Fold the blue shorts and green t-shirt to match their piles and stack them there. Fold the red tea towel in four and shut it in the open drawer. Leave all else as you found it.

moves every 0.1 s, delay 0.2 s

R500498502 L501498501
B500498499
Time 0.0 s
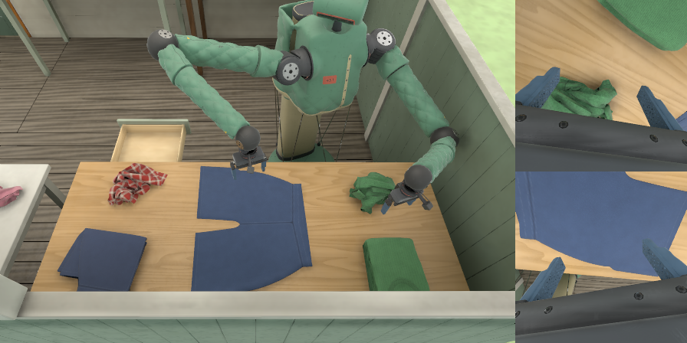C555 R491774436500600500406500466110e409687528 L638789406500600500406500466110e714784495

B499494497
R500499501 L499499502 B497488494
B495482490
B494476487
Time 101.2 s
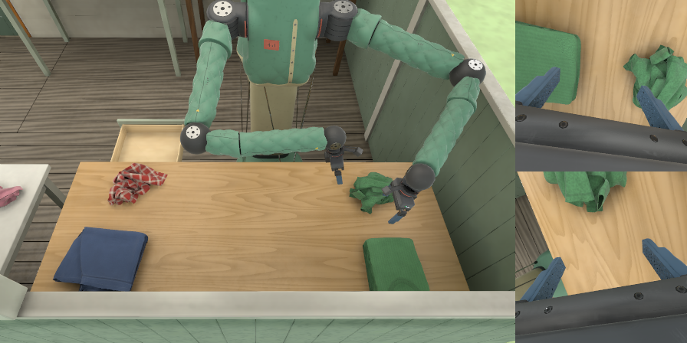C555 R584778443529596500493503400110e442728448 L624777398484599501512501599110e697699505

L501504503500517499500
L501504503500518499500
L501504503500518500500
L501503504500517500500
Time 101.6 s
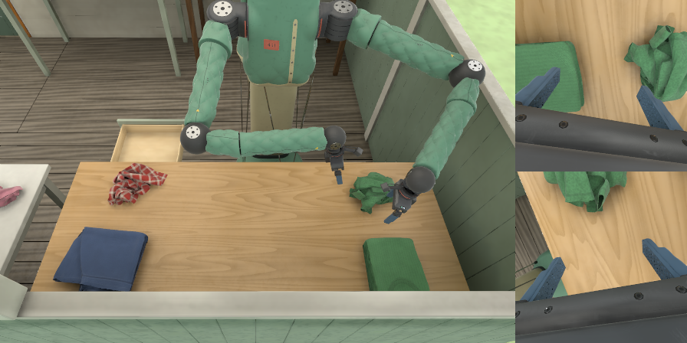C555 R584777443529596500493503400110e442728448 L625780399486599505537500593110e696701504

L502503504500518500500
L502504503500518499500e492502489
L502504503500517499500
L501503503500518500500
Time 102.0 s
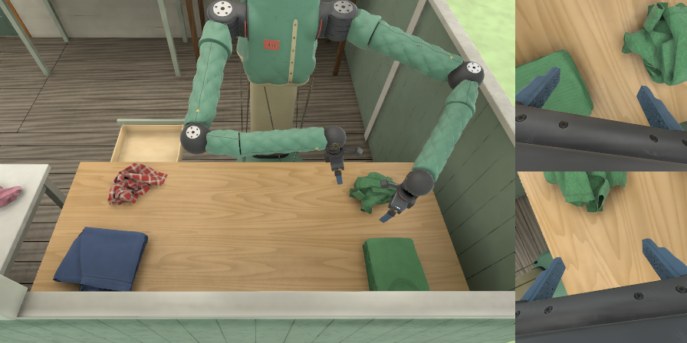C555 R584777443529596500493503400110e442728448 L626782400488599509560500580110e696701503

L502504504500518500500
L502503503500517500500
L501502503500514499500
L500501502500510499500
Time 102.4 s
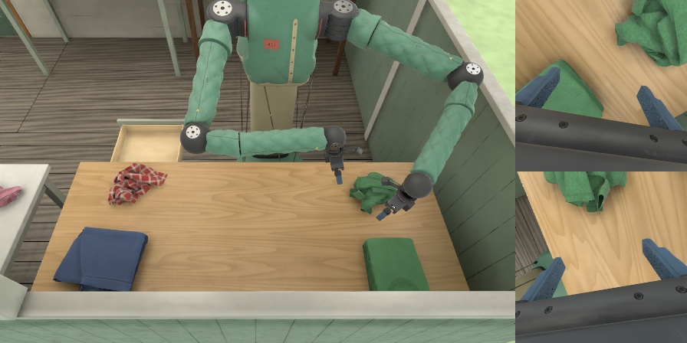C555 R584778443529596500493503400110e442728448 L628784401491599512579500561110e695702502

L499500502500505500500
hold
L499498501500500500500
hold
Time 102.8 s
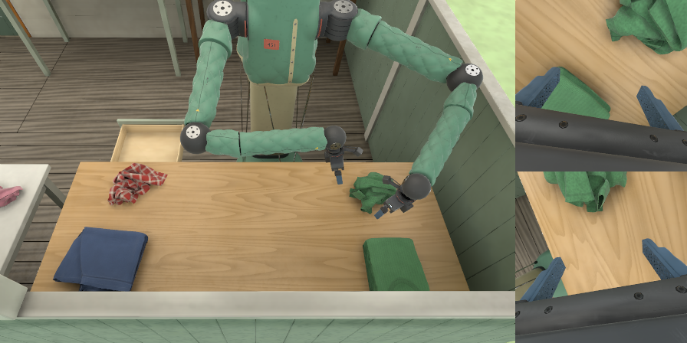C555 R584778443529596500493503400110e442728448 L628785402493599513586500551110e695702502

R500499502500500500493 L498499502500501500496
R502501503499503499500 L496502504501503500500
R505503504498506497478 L493506507503507500489
R508507506498509495500 L489512510505511501500e488507485
R511510506497511493486 L487516512506514501492e486509483
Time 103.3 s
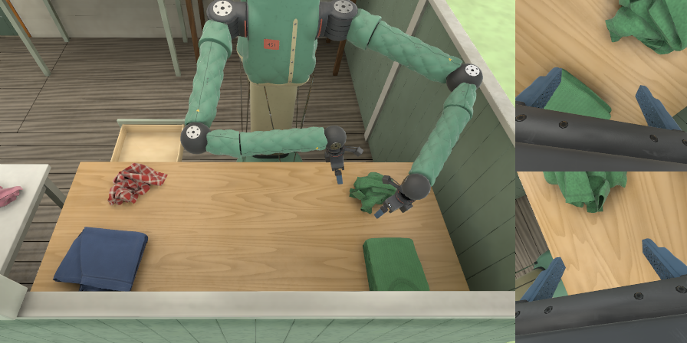C555 R585778443530595499490502401093e442730448 L627787402493599515588499548099e694703501

R512512505497512493500 L488518512507515501500e486511484
R513513504497513493486 L489518513507516502493e485512483
R513513503497513492500 L491518513507516502500
R513514502496513492485 L493519514507516501492
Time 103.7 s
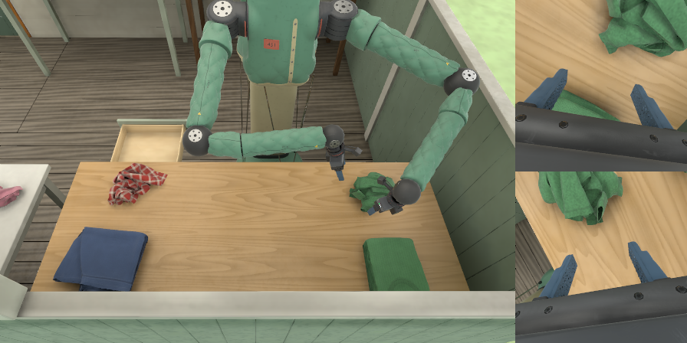C555 R590783445538592490474500403064e443738451 L622794407495597525596497528084e690706496

R512515501496513493500e509523509 L494519514507516501500
R513516500496513493486e510525510 L495518513506516501492
R512516499496513492500e510526511 L497518512506516501500
R511516499497512493500 L498518512506515501500
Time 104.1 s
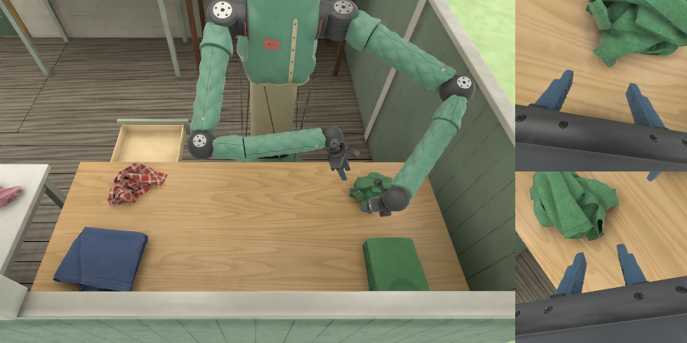C555 R596790445545587477456499410035e446748455 L620803412500593536600498504068e686710492

R512518497498508496500 L499518512504509501500
R512519495 L499518511
R510516495 L500515509
R506511495 L501511507500500500500
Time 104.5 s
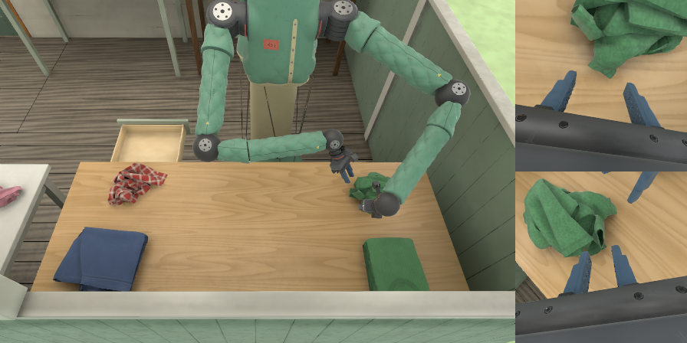C555 R601798444547582468443500418030e450756459 L619811417505591542599500488068e684714491

R502505497
L499500502
Le493500492
hold
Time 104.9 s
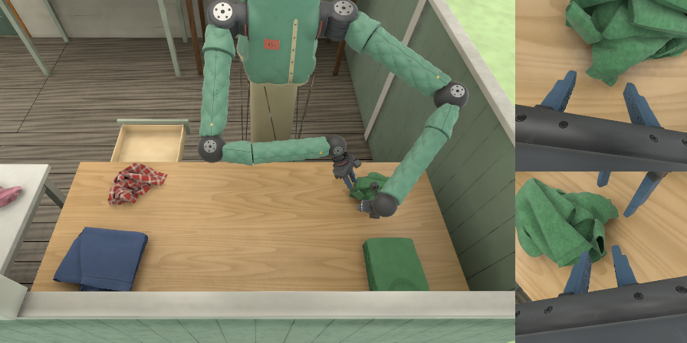C555 R604803442547582468443500418030e452758460 L620816419505591542599500487068e684715492

hold
R502502500 L499501502
R504506498 L500504503
R506510497 L500508505
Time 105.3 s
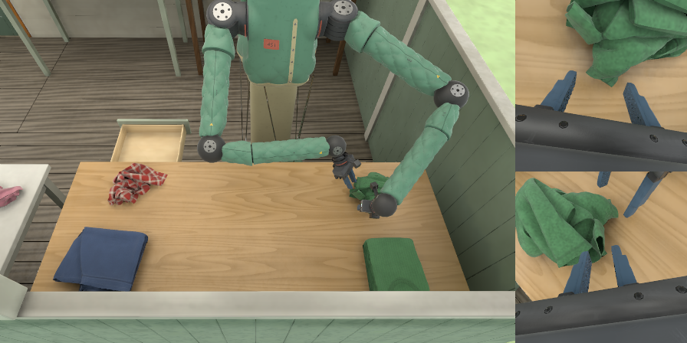C555 R604803442547582468443500418030e452758460 L620816419505591542599500488068e684714491

R507512495 L500510506
R508514494 L500512506
R508514494 L500512506
R506511496e511503501 L499509505
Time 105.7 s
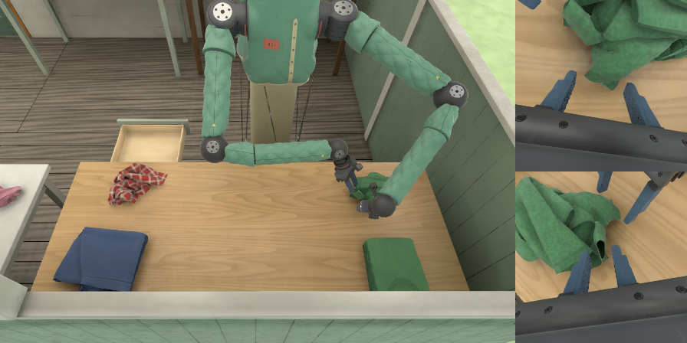C555 R607808439547582468444500417030e456760461 L620820421505591542599500488068e684717492

R505508498e509501500 L499505504
hold
L499499502
hold
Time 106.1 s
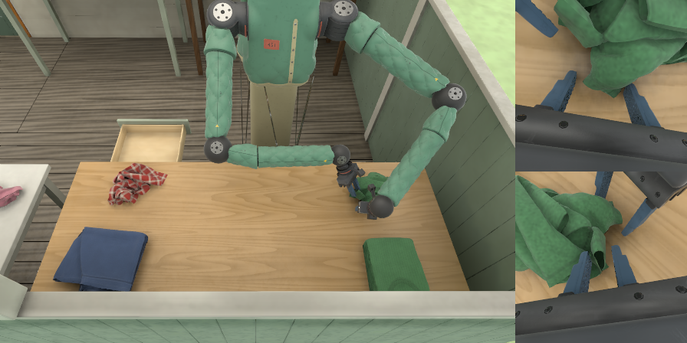C555 R610813437547582468443500418030e458761461 L620824422505591542599500488068e684718492

hold
R499499501500500500495 L500499501500500500489
hold
hold
hold
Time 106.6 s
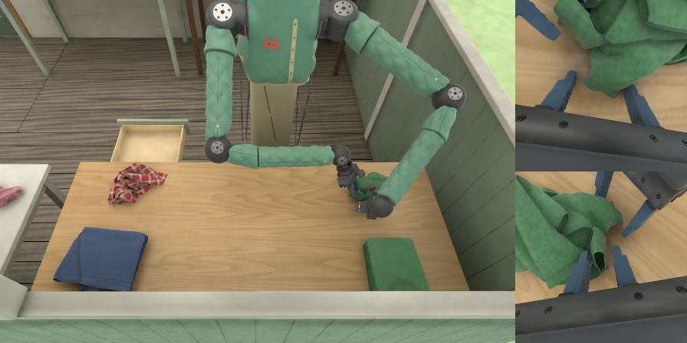C555 R610813437547582468443500418025e458761461 L620824422505591541599500487059e684718492

R499498501500500499495 L499499502500500500488
hold
hold
hold
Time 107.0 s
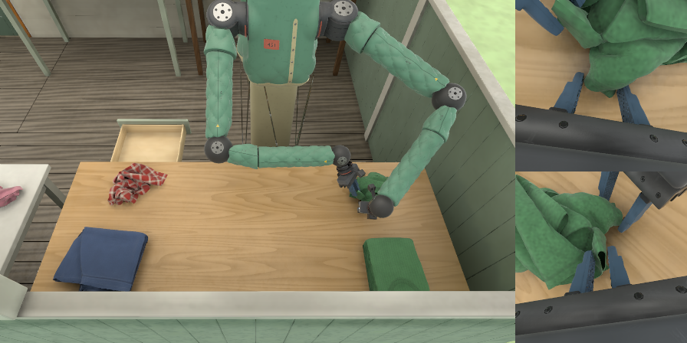C555 R610813437548582468443500418020e458761461 L620824422505591541599500487045e684718492

R499498501500500500494 L499499501500500500490
hold
L498499501500500500497
R499499501
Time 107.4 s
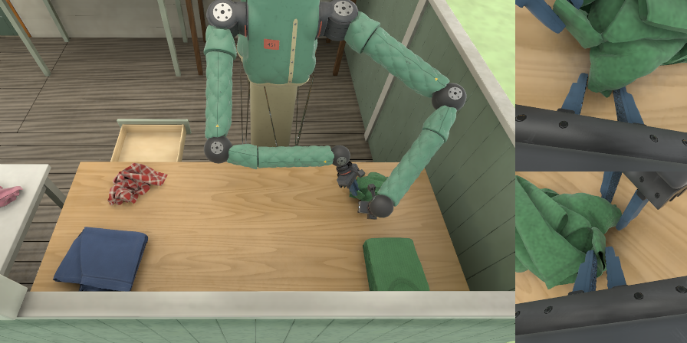C555 R610813437548582468443501418014e458761461 L620824422505591541599500487035e684718492

R499499501500500500496 L499499501500500500490
hold
hold
hold
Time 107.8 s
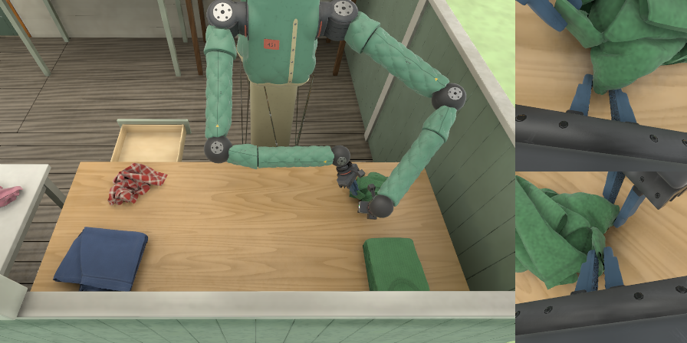C555 R610813437547582468443501418010e458761461 L620824422505591542599500487023e684718492

R499498501499500500497 L499499501500500500490
hold
R499498501500500500500 L499499501500500500497
hold
hold
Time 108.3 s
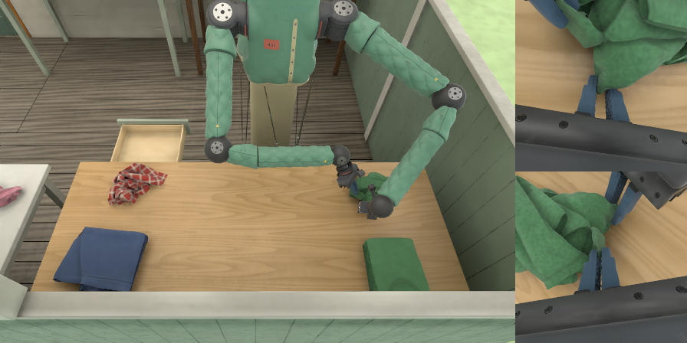C555 R610813437547582467443500418004e458761461 L620824422505591542599500487011e684718492

R499499501500500500495 L498499501500500500494
L498499501500500500494
hold
hold
